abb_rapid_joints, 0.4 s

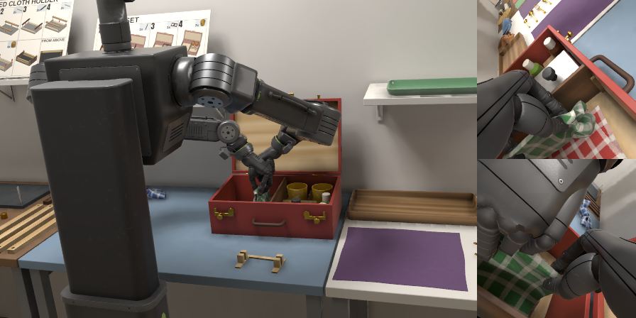R joints 51 42 -67 75 103 -63 -75, 513 -177 909, -1 4 -100, -3 100 4, 0, tips 12 28 105, 17 41 105, 7 41 105, -8 36 47, -18 35 43. L joints 60 -2 -90 71 71 -49 -17, 426 -188 909, 0 7 -100, -2 100 7, 0, tips 10 -30 105, 18 -42 105, 2 -43 105, -9 -36 47, -18 -35 43. Torso joints 840. Base. Camera -986 -622 1468, 90 32 -29, 30 -95 -8
T_ROB_R: MoveAbsJ [51.1,42.3,-67.2,75.0,103.1,-63.3,-75.3], vmax, fine, tool0;
T_ROB_R: g_MoveTo 0.1;
T_ROB_R: Set_thumb [12.3,28.1,104.8];
T_ROB_R: Set_index [16.5,40.8,105.0];
T_ROB_R: Set_middle [6.7,40.8,104.9];
T_ROB_R: Set_ring [-8.5,35.7,47.0];
T_ROB_R: Set_little [-18.2,35.1,43.0];
T_ROB_L: MoveAbsJ [60.3,-2.4,-90.2,70.6,70.7,-49.4,-17.4], vmax, fine, tool0;
T_ROB_L: g_MoveTo 0.0;
T_ROB_L: Set_thumb [10.1,-29.6,105.3];
T_ROB_L: Set_index [17.5,-41.7,105.3];
T_ROB_L: Set_middle [1.9,-42.6,105.5];
T_ROB_L: Set_ring [-8.6,-36.0,46.9];
T_ROB_L: Set_little [-18.2,-34.8,42.7];
Set_torso [840.4];
Set_base [0.0,0.0,0.0];

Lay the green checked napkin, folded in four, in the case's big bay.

T_ROB_R: MoveAbsJ [49.3,36.6,-69.4,69.9,103.8,-58.7,-77.9], vmax, fine, tool0;
T_ROB_R: g_MoveTo 0.0;
T_ROB_R: Set_thumb [15.5,52.3,95.0];
T_ROB_R: Set_index [16.4,30.4,100.7];
T_ROB_R: Set_middle [3.6,31.4,99.5];
T_ROB_R: Set_ring [-8.9,35.2,47.4];
T_ROB_R: Set_little [-17.7,34.3,43.6];
T_ROB_L: MoveAbsJ [58.7,0.9,-92.7,71.2,69.7,-49.6,-18.5], vmax, fine, tool0;
T_ROB_L: Set_thumb [15.0,-55.3,94.5];
T_ROB_L: Set_index [16.4,-30.0,100.4];
T_ROB_L: Set_middle [4.5,-32.9,99.9];
T_ROB_L: Set_ring [-9.0,-35.5,47.3];
T_ROB_L: Set_little [-17.6,-34.0,43.3];
Set_base [-0.1,0.2,0.0];
